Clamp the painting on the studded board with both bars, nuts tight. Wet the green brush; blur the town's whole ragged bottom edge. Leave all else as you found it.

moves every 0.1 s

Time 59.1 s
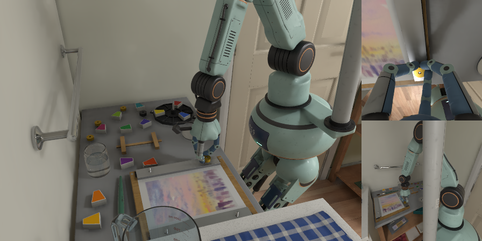C531 R518643427499600499539502592005t500487643i507498641m507510636e549502453

Rt500527483i471488473m516475479
Rt500527483i472492477m512481485
R510498503501499499500t500521488i480494485m509491491
R509498501501496499500t500507496i492500496m501496498
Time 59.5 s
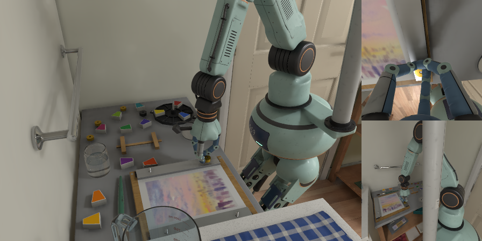C531 R519643426499600500540501592009t500487645i508490639m511505634e549502453

R508499498501493499500t500499499i500503500m497501501
R507499498501489499500t500498498i501504500m495502501
R506499499500485500500t500497498i503505500m493503502
R504500501500475500500t500491499i511513504m480506508
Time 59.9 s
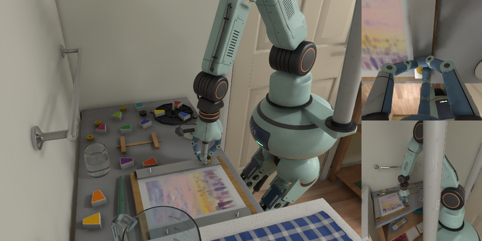C531 R520642425499600500526500597013t500483644i514491640m508507634e550502453

R502501501500466500500t500488501i511521506m472509512
R502501501500461500500t500492502i512523507m467512513
R502502501501460500500t500499502i506516504m465513513
R502503501501460499500i501504501m462513512
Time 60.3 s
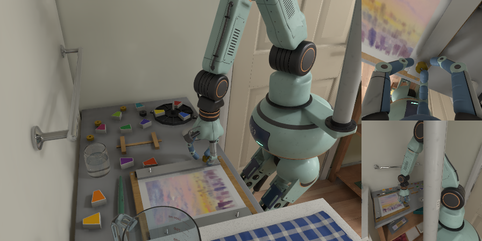C531 R520641425499600500472500596029t500473645i525514647m494510638e550502453

R502504501500462499500t500501501i498499500m461513512
R502506502500477499500m460512511
R503506503m458512510
Rm456514510
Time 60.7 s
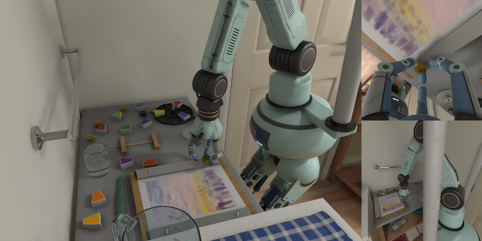C531 R519641425500600500441500580030t500474646i523514646m487509640e550501453

R504507503500499500500m454515509
Rm454515509
Rm454515508
Rt500505500i496498500m475508510
Rm489504507
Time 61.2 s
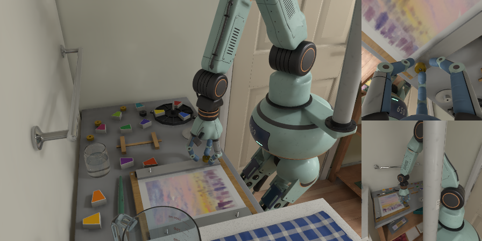C531 R519641425499600500440500580029t500475646i523513647m486509641e550501453

R505508504501501499500t500505500i496498500m493502506
Rt500505500i496498500m493502507
R502506501500501500500t500505500i496498500m492502507
R501506500499501500500t500499500i496497500m491501508
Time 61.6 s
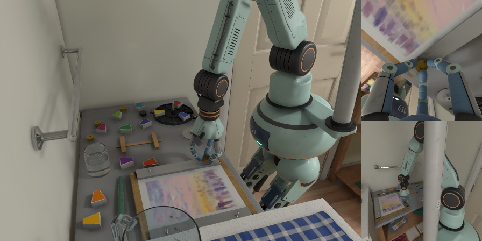C531 R520641426500600501441499581018t500480647i518510647m493508639e550501453

Rt500499499i496497500m491501507
Ri500499500
R500506499500501500500m492501507
R499506501500504500500i500501499
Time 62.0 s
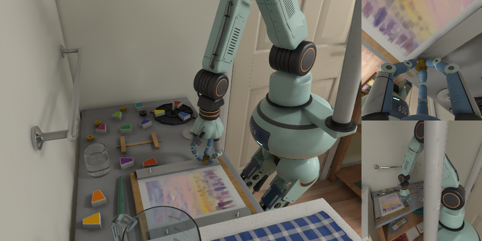C531 R520641426500600500442500581018t500479646i517509647m493508640e550501453

R498506503500509500500i497499499m489503507
R499507503500522500500t500513495i482490491m502496500
R500506502500531500500t500526487i470482479m515489490
R500506501500522500500t500534479i463479467m523485481
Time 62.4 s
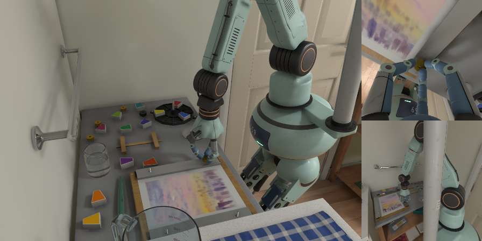C531 R520641427500600500462500592014t500478647i514507646m495505639e550501454

R501505503500509499500i465481469m519488483
Rt500529481i468480470m510495492
Ri471480474m500500504
R507502507501503499500t500527483m497502507
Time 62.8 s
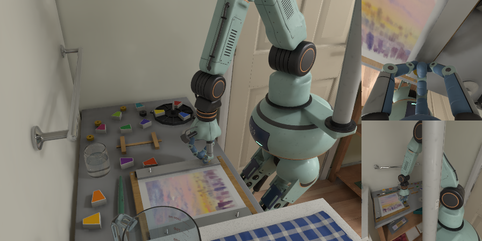C531 R518642425499600499475501597011t500485645i506506642m515492625e549502453

R508502507501516499500i472481473m498501504
R509502507501528499500m500500499
R509502506501522499500m501499497
R511502506501509498500t500531481i466479470m507496495
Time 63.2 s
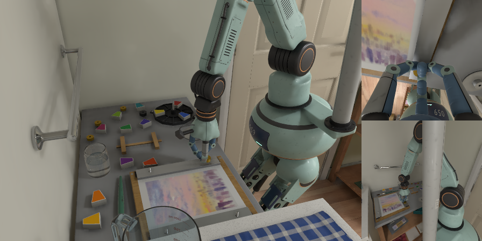C531 R517642426498600499502501600006t500489643i505504642m514492627e549502453

hold
Rm504497499
Rt500522486i475484478m501500501
R513504503502496498500t500507496i491494493m498501501
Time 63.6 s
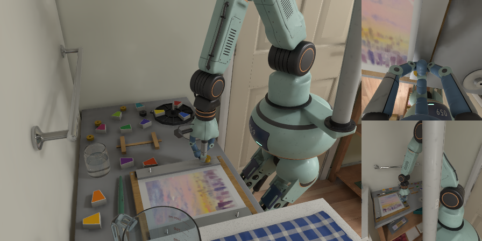C531 R517642426498600499504501600007t500491645i503504644m519489625e550502454

R513504501502493498500t500498499i501501499m497502500
R513504501501489499500t500496499i502502499m495503501
R511503502501485499500t500495499i502502499m494503502
R509502502501477499500t500483501i514508501m476514514
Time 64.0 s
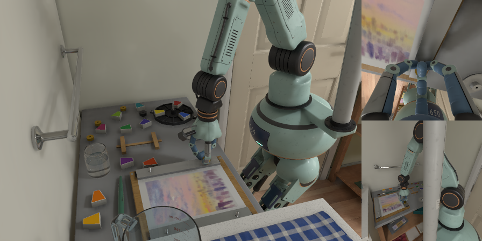C531 R519642425499600500489500599015t500484645i512506645m514492626e550502453

R506502502500469499500t500457504i489494495m486508516
R502502501500465499500t500469505i471484482m503498503
R500501500501464500500t500499500i459477467m522487483
R502503500501464500500t500517497m521488481
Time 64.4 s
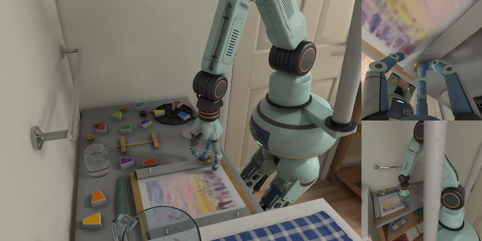C531 R519642426499600500443500582031t500454650i508508644m511493632e550502453

R506501501501464499500t500518495i465477467m515491486
R509500502501465499500t500510495i468476468m506497499
R509499502500468499500t500504500i523509504m458524526
R509500503501479499500t500502501i528510504
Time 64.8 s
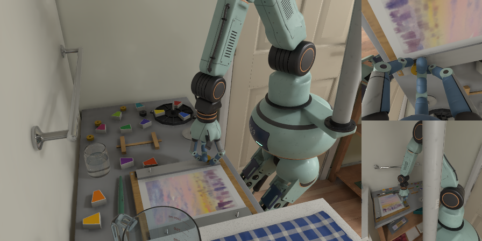C531 R519643425500600500410500543023t500472645i503510643m518490629e549502452

Ri531509503m464521517
Ri517502501m467518512
Rt500501500i501498500m467517511
Ri494496500m465519512
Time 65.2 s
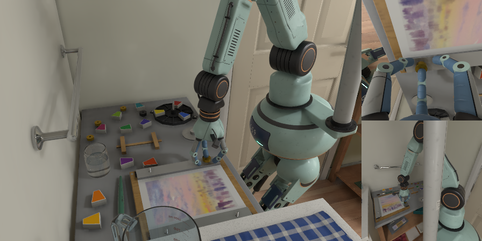C531 R520642425500600500407500537030t500473646i530516646m493504637e550502453

Ri493497500m465519511
Rt500507500m481511511
Rt500505500i496498500m489506509
Rt500505500i496498500m492504508
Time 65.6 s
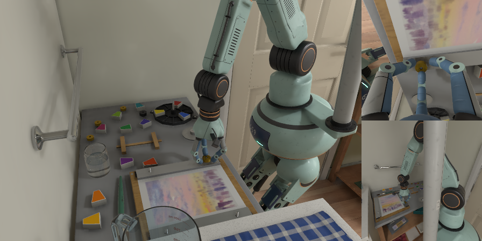C531 R520641426500600501407499537026t500478647i523513646m488507639e550501453

R500506501499501500500t500505500i496498500m493504507
Rt500501500i496498500m493504507
Rt500500499i496498500
R500506500500501499500i496498500
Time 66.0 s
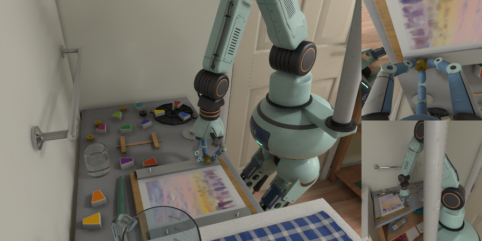C531 R520641426499600500407499538021t500479647i519511646m489507639e550501453

Ri496498500
R500506499500502500500i496498500m493503507
R498506500500505500500i500501500
R496506501499509500500t500506498i492495496m496502504
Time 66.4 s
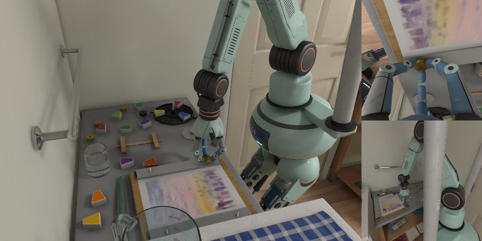C531 R520641426500600501409500541019t500478647i516509647m490506640e550501453

R497506502499521500500t500519491i476487485m510494496
R498506502500531500500t500530482i465481471m521488485
R499506502500523500500t500533479i463482468m523487482
Rt500532481i465484471m516491488
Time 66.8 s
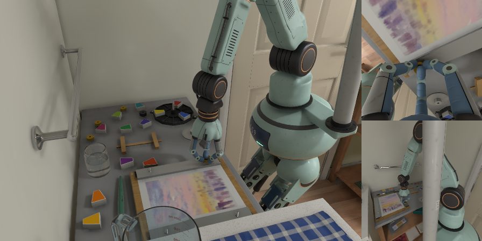C531 R519642425500600500427500568009t500482644i510504643m507495628e550502453

Rt500529482i468483472m504498499
Rm498502506
R500501508501504499500m497502505
R501502508501518499500m499501502
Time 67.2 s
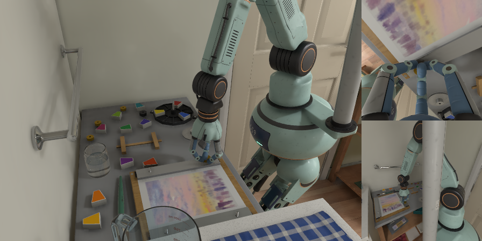C531 R519642425500600500428500570011t500482645i510504643m511494629e549502453

R502502508500529500500m501499498
R505502510501522499500t500531481i467482471m506497496
hold
hold
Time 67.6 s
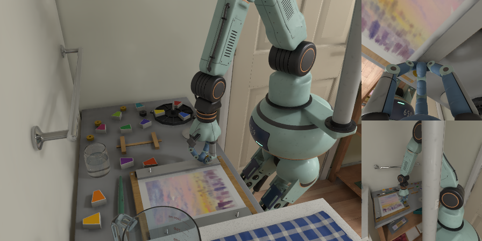C531 R518642424499600499451500587007t500488644i505501642m515491626e549502453

Rt500529482i468484471m501500501
hold
R508502510501498498500
R509503509501496498500
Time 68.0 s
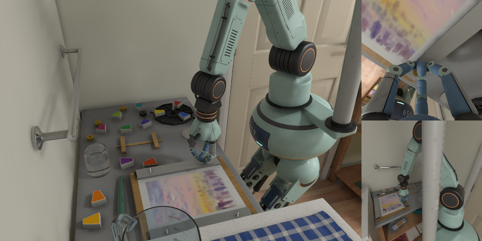C531 R518642424499600499450500586006t500489645i504502643m516491627e549502453

R510503508502496499500t500528480i469483469m501500499
R510503507502496499500
hold
hold
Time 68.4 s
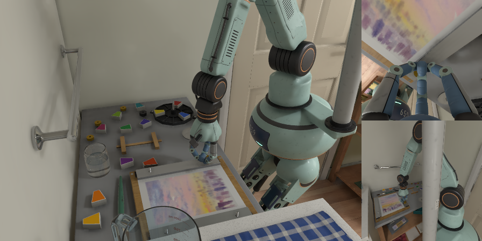C531 R518642423498600499445500584005t500492645i503504643m516491626e550502452

hold
R508503508t500514492i483489487
R506502506t500499500i499500500
R505501505t500498500i501501500m498501501
R503500504t500497499i502502500m496502501
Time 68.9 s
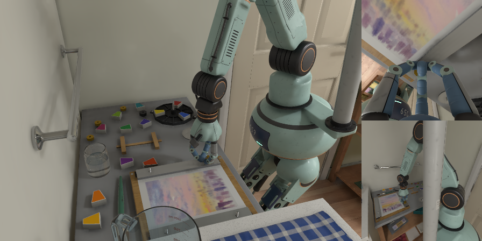C531 R518642424499600500445500584009t500488646i507505645m516492626e550502452

R502500502t500490499i508505500m486508508
R503498502t500478500i522514501m469518516
R502496501t500474499i528517500m466519516
R500496500t500488500i517510501m472516511
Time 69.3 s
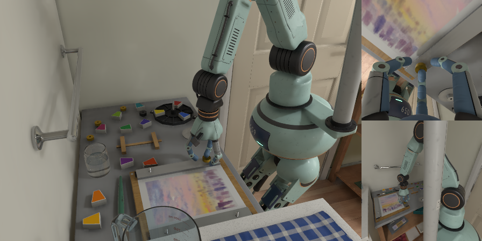C531 R519641424499600500445499584040t500465645i529518645m488508641e550502453

R499495500t500498501i504502501m481511506
R500495500t500504501i497498501m483509505
R500495500t500502501i497497501m487507503
R500494500m496502501
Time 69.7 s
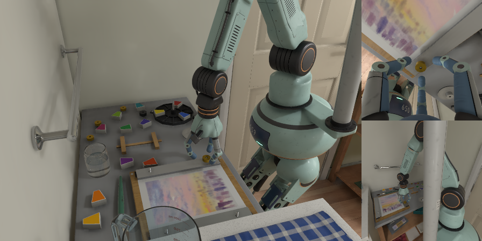C531 R519639424500600500445499584052t500467646i529517646m470517647e552500454

R500493500m501499500
R500492500m503498500
R500494500
R500496500
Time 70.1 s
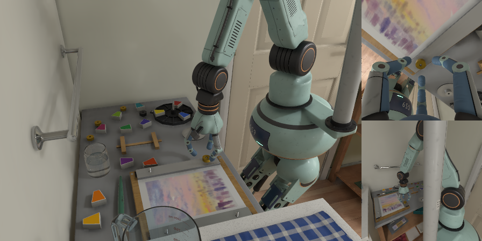C531 R519635424500600500445499584051t500467646i529516647m471516647e553499455

hold
hold
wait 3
R501501500500492500500t500504500i495498500m505498500
R502502501500483500500
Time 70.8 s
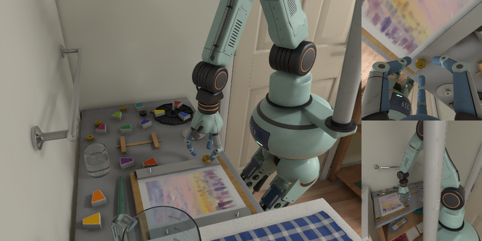C531 R519635424500600500442499581048t500468646i528516647m472516647e554499455

R502503502500475500500t500504500i496498500m504498500
R502503502500470500500t500504499i495497498m505497498
R502504502500469500500t500512496i485491493m515491493
R502505502500470500500t500503499i495497498m505497498
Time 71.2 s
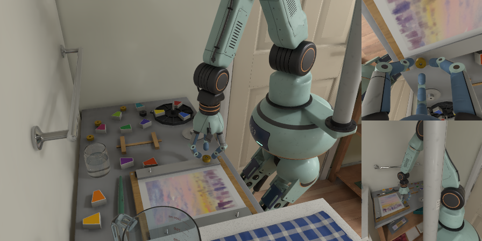C531 R520636425500600500417499555036t500473646i522513646m478513646e553499455

R501509502500478500500t500497501i504502502m495502502
R500514501500488500500t500494503m491505504
R500513501
R500510500500499500500
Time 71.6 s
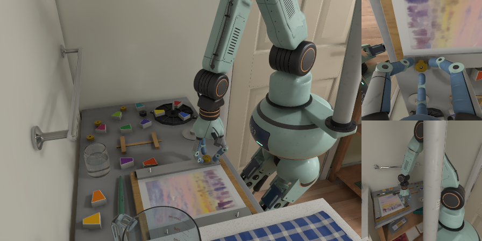C531 R520641426500600500405500530038t500472647i522513646m477513646e550501453

hold
hold
R500500500
hold
Rt500506500i496498500m504498500
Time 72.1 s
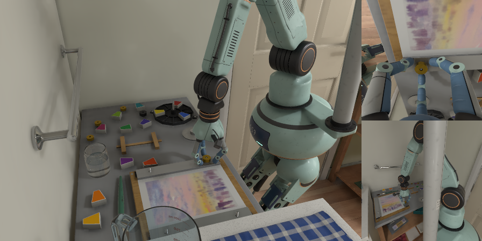C531 R520643426500600500405500530039t500472647i523513646m476514647e550502452

hold
Rt500506500i496498500m504498500
Rt500506500i496498500m504497500
Rt500506500i496498500m504497500
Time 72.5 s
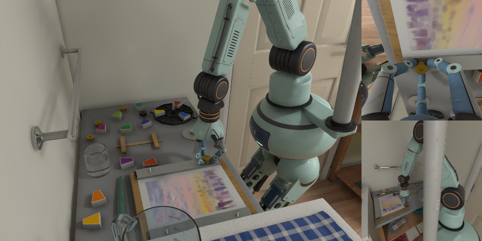C531 R520643426500600500405500530026t500480647i518511646m481511647e550502452

Rt500501499i496498500m504497500
R499501500500501500500i496497500m500500499
R499501500i499499500m500500499
R500500500500501500500t500516493i486492492m517491491
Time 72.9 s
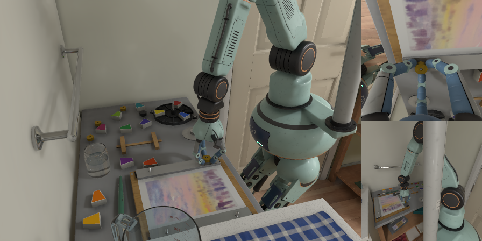C531 R520643426500600500405500531025t500479647i516509647m481511647e549502452

R499500501500504500500t500526488i475486483m529484483
R497500502500509500500t500527486i473485480m530483480
R496500502500522500500t500527485i471484478m530483479
R496500502500531500500t500530482i467484474m531481476
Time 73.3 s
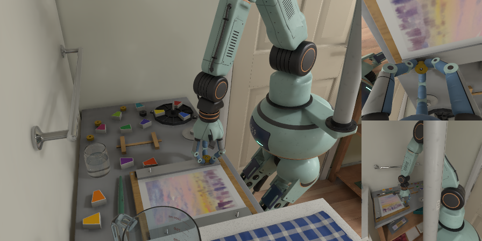C531 R520643426500600500415500552020t500481647i516505645m486511645e549502453

R496500502500522500500t500533479i464484471m533478473
Rt500535478i462486470m532476471
R497499501t500534478i461488470m531475471
R497499501500501501500i460489470
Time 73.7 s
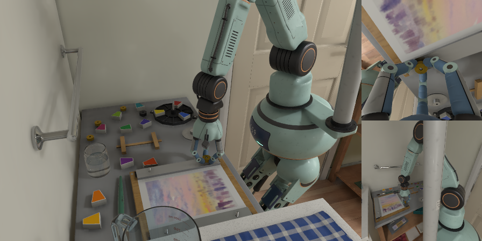C531 R520643426501600500422500562019t500481647i517502645m487511645e549502453

Ri460490470m530474472
hold
R497499501500503500500
R497499502500517500500i460491469m529473471
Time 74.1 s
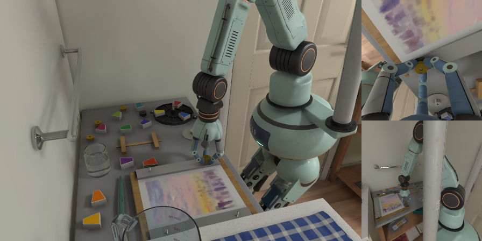C531 R520643426501600500425501566019t500481647i517502645m487511645e549502453

R498499502500529501500
R498499502500522501500t501534478i459493470m528471471
Rt501534478i459495470m526468471
Rt501533478i458497470m525466471
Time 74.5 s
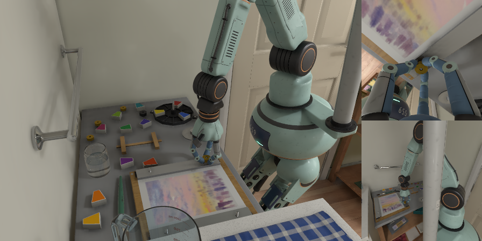C531 R520643426500600500443500582019t500482646i517499644m490513645e549502453

hold
R498499502500504501500t501533478i457498470m524465470
R498498502500514501500t501534478i457499470m524464470
R498498503500522500500t502533478i457500470m524463469
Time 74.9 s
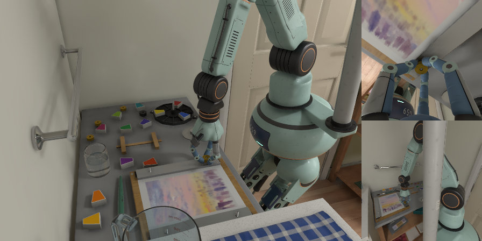C531 R520643426500600500453500588019t500482646i517499644m491514645e549502453

R498499503500517500500t502533478i456501470m523462469
Rt502534478i456503470m521460469
Rt502533478i455505470m519459469
Rt502533478i454506470m518458469
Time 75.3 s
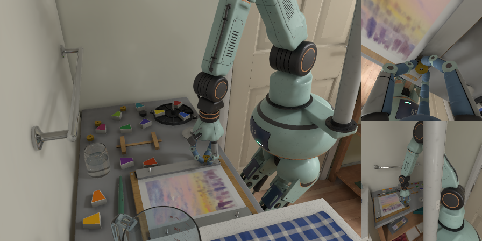C531 R521643426501600500461501592019t500482646i518497644m493515644e549502453

R497498502501504501500t503533478i454507470
R497498502501510501500t503534478
R498498503500516500500t503534478
R497498503500513500500t503533478i453507469m518458468
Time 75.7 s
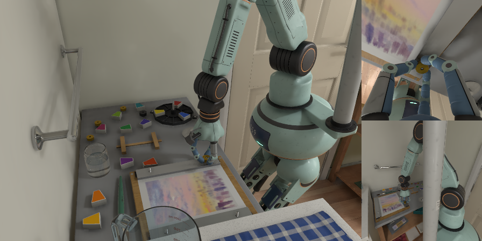C531 R521643426501600500470500596020t500482646i519496644m496516643e549502453

Rt503533478m516457469
Rt503533478m515457470
Rt504533478
R496498502t504533478i452508469
R496498501501501501500t504533478i451508468m514457471
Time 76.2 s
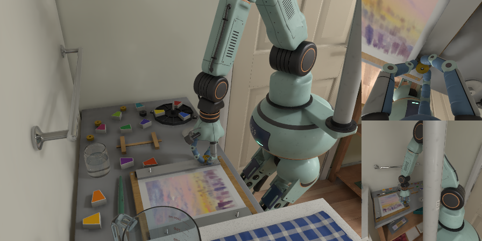C531 R521643426501600500474501596020t500482646i519495644m497516643e549502453

R497498500501499501500t504533478
R497498499500497501500t504533478
R497498499500497501500t504533478
R497498499t504532478
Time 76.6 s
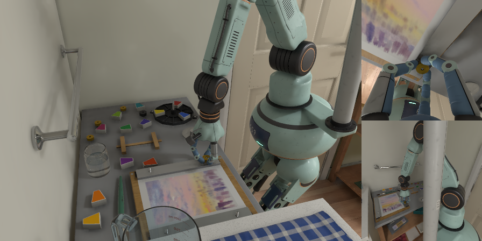C531 R521643426501600500468500595020t500483645i519496644m496517643e549502452

Rt504532478
Rt504532479i452506467
Rt504532479
Rt503525485i457500472m518464475
Rt501509496i482499493m506486495
Rt500499500i501500500m499500500
R498498499t500497500i503502500m498502500
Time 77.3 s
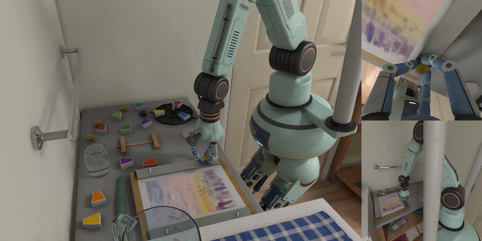C531 R521643426500600500468500595021t500482646i519496644m495518644e549502452

Rt500496500i504503500m496502500
Rt500491500i507511502m487500501
Ri504513502m485500501
Rt500496501i501512502m487496502
